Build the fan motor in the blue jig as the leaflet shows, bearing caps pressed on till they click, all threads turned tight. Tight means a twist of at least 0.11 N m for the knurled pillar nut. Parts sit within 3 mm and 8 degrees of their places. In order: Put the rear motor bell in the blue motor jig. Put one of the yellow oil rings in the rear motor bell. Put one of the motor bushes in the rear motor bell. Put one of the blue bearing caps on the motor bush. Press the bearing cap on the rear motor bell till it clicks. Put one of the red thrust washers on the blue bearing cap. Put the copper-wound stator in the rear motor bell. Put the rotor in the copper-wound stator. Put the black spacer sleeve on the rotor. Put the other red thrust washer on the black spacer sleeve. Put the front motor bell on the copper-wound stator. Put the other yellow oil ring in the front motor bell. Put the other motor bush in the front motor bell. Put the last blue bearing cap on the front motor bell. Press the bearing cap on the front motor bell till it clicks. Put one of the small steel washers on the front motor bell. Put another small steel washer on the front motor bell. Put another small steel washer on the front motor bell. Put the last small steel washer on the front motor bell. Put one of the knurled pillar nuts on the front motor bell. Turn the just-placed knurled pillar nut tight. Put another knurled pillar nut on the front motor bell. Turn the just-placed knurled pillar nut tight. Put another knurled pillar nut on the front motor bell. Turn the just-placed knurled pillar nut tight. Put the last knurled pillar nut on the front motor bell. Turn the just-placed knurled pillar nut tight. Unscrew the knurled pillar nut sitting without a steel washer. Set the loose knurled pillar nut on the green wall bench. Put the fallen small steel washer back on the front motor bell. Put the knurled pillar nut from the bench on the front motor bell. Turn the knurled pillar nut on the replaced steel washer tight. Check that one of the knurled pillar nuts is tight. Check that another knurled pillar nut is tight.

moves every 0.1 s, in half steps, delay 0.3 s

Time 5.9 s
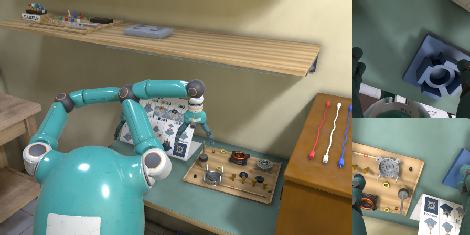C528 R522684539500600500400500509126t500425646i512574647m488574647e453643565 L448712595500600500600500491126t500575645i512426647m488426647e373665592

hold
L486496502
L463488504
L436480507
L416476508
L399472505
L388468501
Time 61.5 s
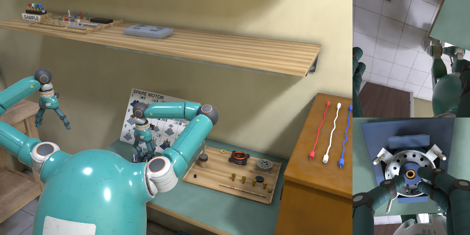C528 R465723571502600499588498453018t500482645i512517647m488516647e535659551 L362685577500600500598500479126t500575645i512426647m488426647e305662544

Rt500456498i500544498m500544498
Rt500468495i500532495m500532495
Rt500482495m500517495
hold
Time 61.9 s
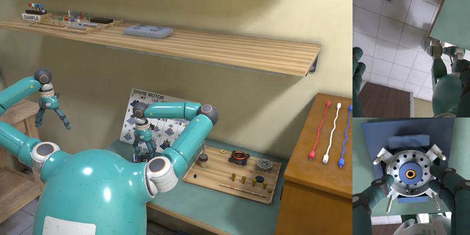C528 R465723571502600499588498453083t500450651i512551652m488550652e535659551 L362685577500600500598500479126t500575645i512426647m488426647e305662544

Ri500502499
R500496500t500503499i500497499m500497499
R507476502t500512499i500489499m500488500
R518454503i500489499m500488500
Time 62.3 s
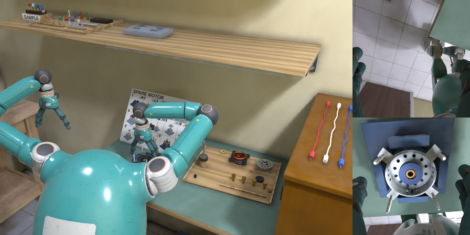C528 R465723571502600499588498453126t500426646i512573647m488574647e535659551 L362685577500600500598500479126t500575645i512426647m488426647e305662544

R546446504500498500500t500510500i500490500m500488500
R576450507t500507500i500489500m500489500
R602466506500498500500t500506500i500488500m500488500e566500433
R616484501500498500500t500505500i500489500m500488500e573510422
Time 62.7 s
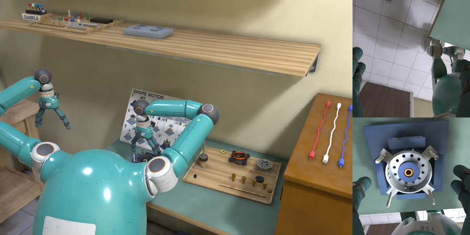C528 R470715572502600499589498454106t500438645i512561647m488560647e539657547 L362685577500600500598500479126t500575645i512426647m488426647e305662544

R622500493500496500500t500506500i500489498m500488497e570514414
R623510488t500507500i500488493m500488492
R620518479499498499500t500508500i500488488m500487485
R618524473499496499500t500509497i500488486m500489487
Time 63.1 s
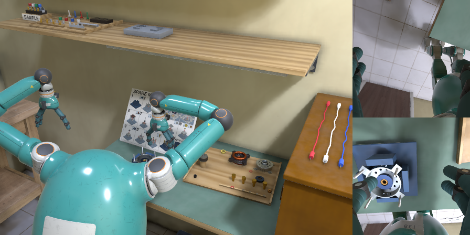C528 R490710572501600499589499455087t500444646i512549647m488548647e554658531 L362685577500600500598500479126t500575645i512426647m488426647e305662544

R614528466t500509494i500489491m500490492
R613530462500498500500t500509490i500490495m500490497
R609534454500498500500t500512487i500491498m500494499
R605538450499496499500t500511490m500495500
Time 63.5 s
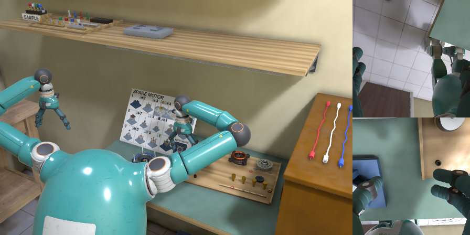C528 R519715566501600499591499458057t500456643i512531632m488530631e565664510 L362685577500600500598500479126t500575645i512426647m488426647e305662544

R601542442t500509494i500495500m500496500
R596544439t500506498m500496500
R587546436501498499500t500505500e490508407
R580548437501496499500t500506500
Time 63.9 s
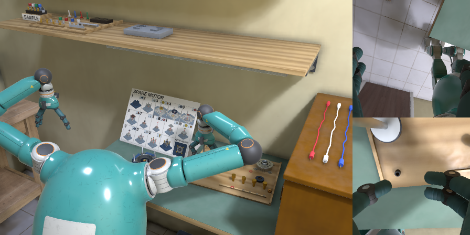C528 R539722557501600499591499460037t500469630i512523630m488523631e568666487 L362685577500600500598500479126t500575645i512426647m488426647e305662544

R563544444500496500500
R550540453t500503499i500499499
R535538467t500499500i500499500
R523534477t500501500i500498500m500498500
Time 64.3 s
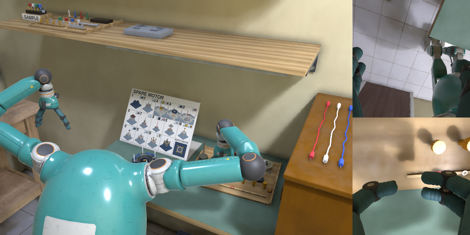C528 R557732544501600500592499461027t500476630i512520630m488520630e565667469 L362685577500600500598500479126t500575645i512426647m488426647e305662544

R511522488i500500501m500500501
Rt500502500m500501500
Ri500501500m500501500
hold
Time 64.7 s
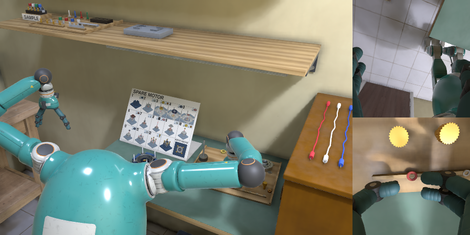C528 R564740537501600500592499462025t500478629i512519630m488519631e564667465 L362685577500600500598500479126t500575645i512426647m488426647e305662544

hold
R497502500
R496506501
R497510500
R499510499
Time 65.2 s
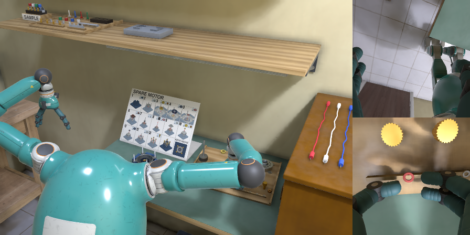C528 R564740537501600500592499462024t500479629i512520631m488520631e564667465 L362685577500600500598500479126t500575645i512426647m488426647e305662544

R499510499
R500510500
R501510501
R500500500
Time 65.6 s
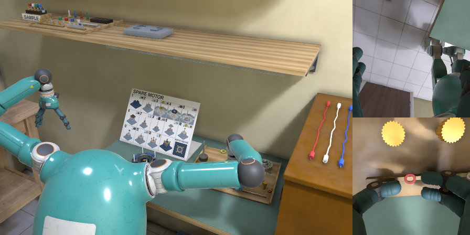C528 R563742537501600500592499462024t500479629i512520631m488520631e564667465 L362685577500600500598500479126t500575645i512426647m488426647e305662544

R501498499
hold
hold
Rt500500501
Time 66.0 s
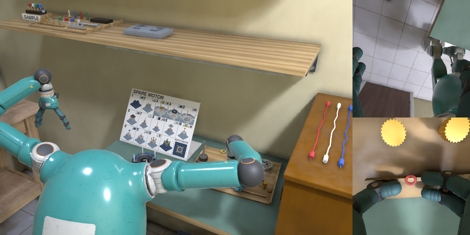C528 R563743537501600500592499462024t500479629i512520630m488520631e564666465 L362685577500600500598500479126t500575645i512426647m488426647e305662544

hold
Rt500505500i500495500m500495500
hold
Ri500495500m500495500
Rt500503500i500495500m500495500
Ri500495500m500495500
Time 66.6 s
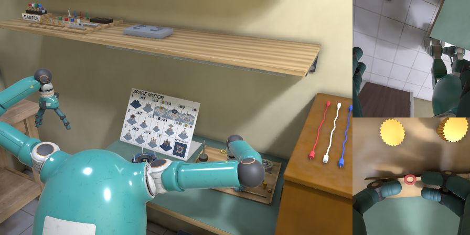C528 R563742537501600500592499462020t500481629i512518630m488518631e564666465 L362685577500600500598500479126t500575645i512426647m488426647e305662544

Rt500503500i500495500m500495500
Rt500503500i500495500m500495500
Rt500499500i500499500m500495500
R501502501m500495500
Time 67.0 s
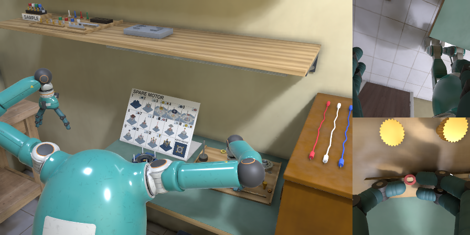C528 R563742537501600500592499462009t500485629i512512631m488511631e564666465 L362685577500600500598500479126t500575645i512426647m488426647e305662544

Rt500501499i500498499m500500499
R500502500t500504498i500497498m500500498
Rm500500499
Ri500496498
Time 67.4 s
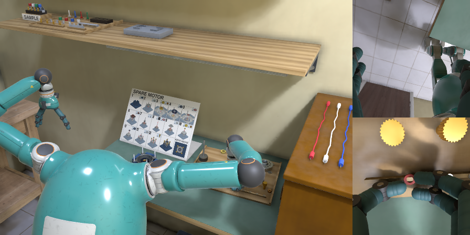C528 R563742537501600500592499462007t500485629i512511631m488506631e564666465 L362685577500600500598500479126t500575645i512426647m488426647e305662544

Rm500499500
R500502500
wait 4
R500504500
hold
R500500500
hold
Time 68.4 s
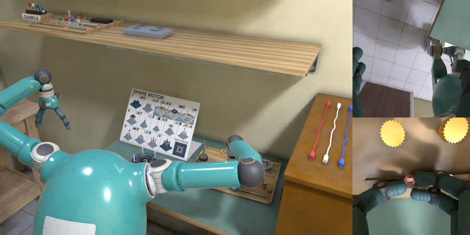C528 R563743537501600500592499462006t500486629i512511631m488506629e564666465 L362685577500600500598500479126t500575645i512426647m488426647e305662544

hold
R494478505
R485454516
R464444535
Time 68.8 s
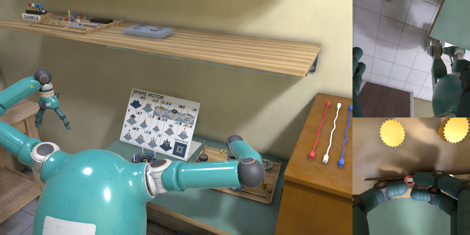C528 R563743537501600500592499462004t500487628i512510630m488506629e564666465 L362685577500600500598500479126t500575645i512426647m488426647e305662544

R443444553500502500500
R424448565
R411454568500502500500
R403460565500504500500
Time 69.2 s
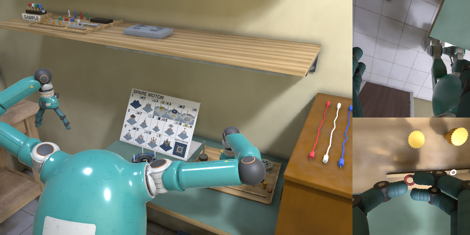C528 R554730546502600500592498461004t500487628i512510630m488506629e565666471 L362685577500600500598500479126t500575645i512426647m488426647e305662544

R397462562
R395466556500502500500
R389470550500504500500e486490608
R385476543e475482608
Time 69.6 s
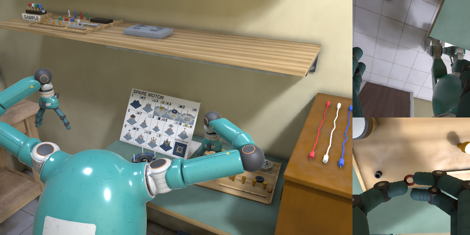C528 R533722559502600499591498459004t500487628i512510630m488506629e568667492 L362685577500600500598500479126t500575645i512426647m488426647e305662544

R384478535501502501500
R381482528501504501500
R381486523
R377492515
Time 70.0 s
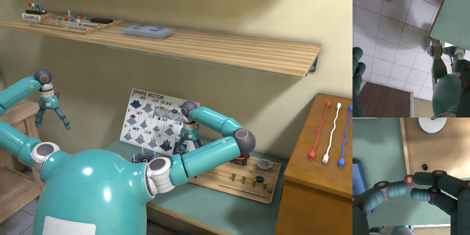C528 R508716568502600500590498457004t500487628i512510630m488506629e563664516 L362685577500600500598500479126t500575645i512426647m488426647e305662544

R378498507500504503500e431478588
R381508498
R390520493501504501500
R413536492
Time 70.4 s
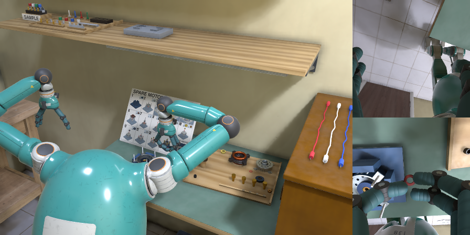C528 R482715570502600499589498455004t500487628i512510630m488506629e550660538 L362685577500600500598500479126t500575645i512426647m488426647e305662544

R441548494
R472550495
R492544497
R500526500
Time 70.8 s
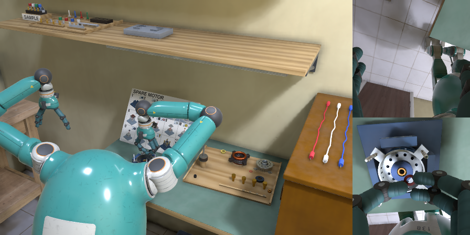C528 R466722569502600499589498454004t500487628i512510630m488506629e537661551 L362685577500600500598500479126t500575645i512426647m488426647e305662544

hold
hold
hold
R500500503
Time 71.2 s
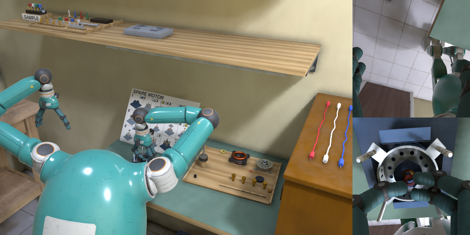C528 R465728569501600499589499454004t500487628i512510630m488506629e536664553 L362685577500600500598500479126t500575645i512426647m488426647e305662544

R498502504
R498506504
R500508503t500502500i500497499
Rt500501500i500499500
Rt500499500i500501500m500501500
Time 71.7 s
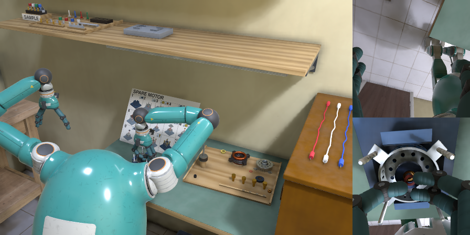C528 R464728569501600499589499454004t500487628i512510630m488506629e536665553 L362685577500600500598500479126t500575645i512426647m488426647e305662544

Rt500497500i500502500m500503500
Rt500496500i500504500m500504500
Rt500494500i500507500m500510501
Rt500496500m500509501
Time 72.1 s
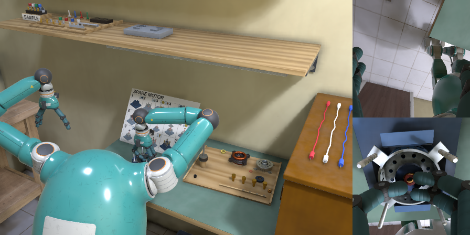C528 R464729569501600499589499454006t500486629i512511631m488507629e536665553 L362685577500600500598500479126t500575645i512426647m488426647e305662544

Rm500507501
hold
hold
Rt500500501m500501500
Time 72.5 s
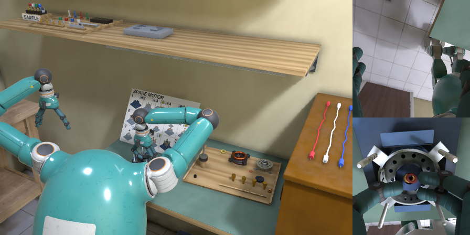C528 R464729569501600499589499454020t500481629i512518631m488517630e536665553 L362685577500600500598500479126t500575645i512426647m488426647e305662544

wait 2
R500478500
R499456499t500496500i500504500m500504500
R496448501t500488500i500512500m500513500e491468492
R490452504501498499500t500484505i500520509m500520509
R482468510506492498500t500481513i500523516m500523516
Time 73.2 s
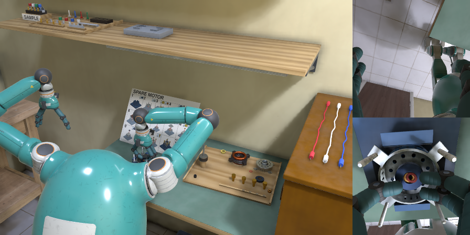C528 R464724569501600500589499454022t500480630i512519631m488519631e536663552 L362685577500600500598500479126t500575645i512426647m488426647e305662544

R474488515509484498500t500476514i500524513m500524513
R468500518510482496500
R469504517510484496500
R478510511509488498500
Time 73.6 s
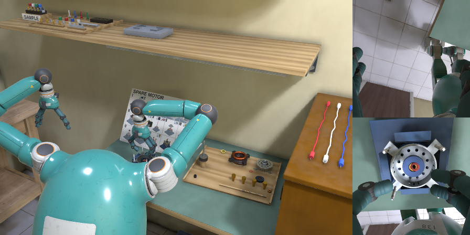C528 R461718572502600503591499459072t500457642i512545645m488545645e532658553 L362685577500600500598500479126t500575645i512426647m488426647e305662544

R488516508t500499500
R496520504
R499520501t500497500i500504500m500503500
Rt500497500
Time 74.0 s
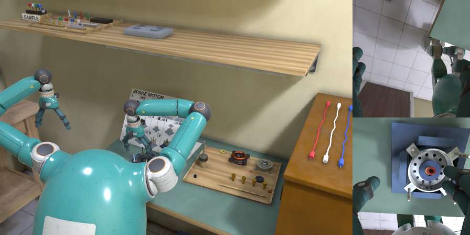C528 R456719574504600509595500467089t500446645i512552646m488553646e527659556 L362685577500600500598500479126t500575645i512426647m488426647e305662544

R501504499
hold
Rm500501500
hold
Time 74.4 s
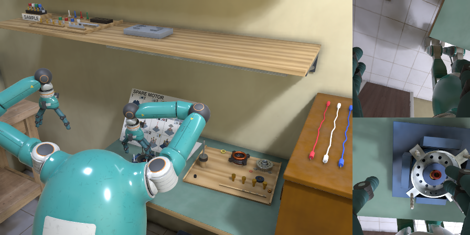C528 R456722575504600509594500467094t500444646i512555646m488555646e527660557 L362685577500600500598500479126t500575645i512426647m488426647e305662544

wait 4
R498502494500478500500
R498504489500456500500
R498504486500446500500
R498504486500450500500e510506496
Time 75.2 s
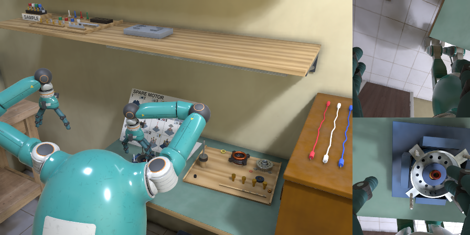C528 R456722574503600509595500469095t500443646i512556646m488556646e527661557 L362685577500600500598500479126t500575645i512426647m488426647e305662544

R499508490500470500500e507500496
R500510497500488500500e504502499
Re501506501
hold
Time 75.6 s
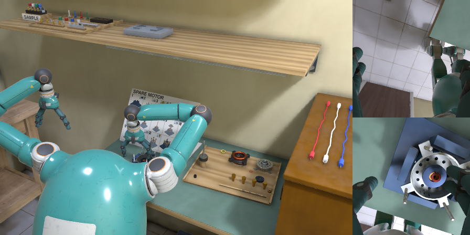C528 R455723571500599510600500505095t500443646i512556646m488556646e529662556 L362685577500600500598500479126t500575645i512426647m488426647e305662544

hold
hold
hold
R500504500
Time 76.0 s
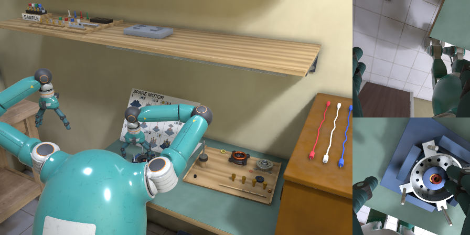C528 R455724571499599510600500507095t500443646i512556646m488556646e529663557 L362685577500600500598500479126t500575645i512426647m488426647e305663544

R500506500
R500506500
R500506500
R500506500
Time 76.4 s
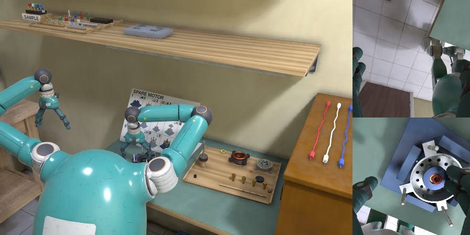C528 R455725571499599510600500507095t500443646i512556646m488556646e529663557 L362685577500600500598500479126t500575645i512426647m488426647e305662544

R500506500
hold
R500500500
hold
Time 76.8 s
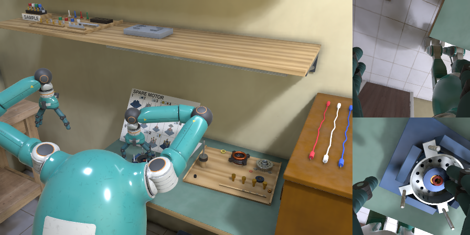C528 R455726571499599510600500507096t500443646i512556646m488556646e529664557 L362685577500600500598500479126t500575645i512426647m488426647e305662544

hold
Rm500500501
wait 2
R500500500
hold
R497500500
R496500501
R494500502
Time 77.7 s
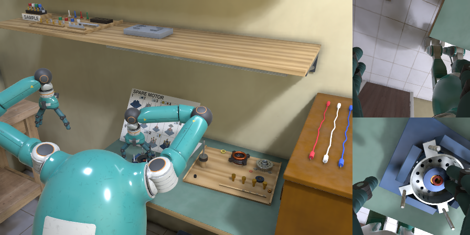C528 R455726571500599510600500507096t500443646i512556646m488556647e529664557 L362685577500600500598500479126t500575645i512426647m488426647e305662544

R494500502
R494500502m500499499
R494500502
R493500504
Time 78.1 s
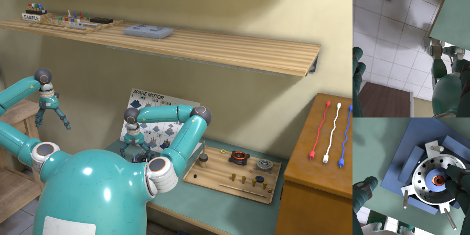C528 R454726572500599510600500507096t500443646i512556646m488557647e528664558 L362685577500600500598500479126t500575645i512426647m488426647e305663544

R494500502m500497500
Rm500496501
R500500500m500496501
R501494499
